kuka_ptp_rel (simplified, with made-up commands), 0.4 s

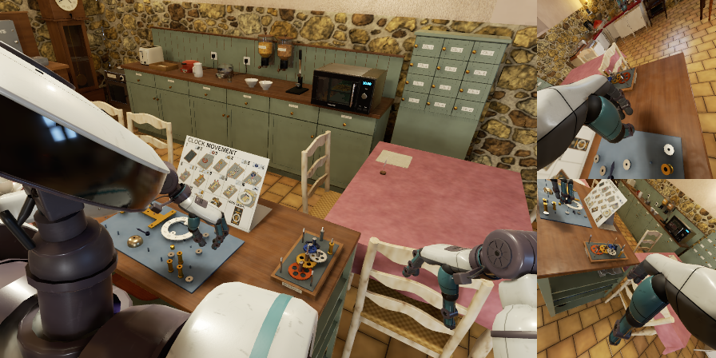R joints 10 54 26 124 75 -89 -10, 495 -456 251, 0 0 -100, 87 50 0, 119, tips 21 -14 152, 30 130 154, 6 130 155. L joints 68 57 -63 114 85 -59 -23, 592 152 144, 2 0 -100, -32 95 -1, 19, tips 21 -38 153, 34 -78 154, 9 -78 155. Torso joints 542. Base. Camera -108 -245 837, 83 25 -50, 30 -95 3

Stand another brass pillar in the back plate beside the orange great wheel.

R: PTP_REL {A1 0.02, A2 0.01, A3 -0.03, A4 -0.07, A5 0.01, A6 0.02, A7 -0.04}
L: PTP_REL {A1 -6.71, A2 8.33, A3 0.63, A4 1.98, A5 2.71, A6 5.29, A7 -7.68}
L: GRIP(19.5)
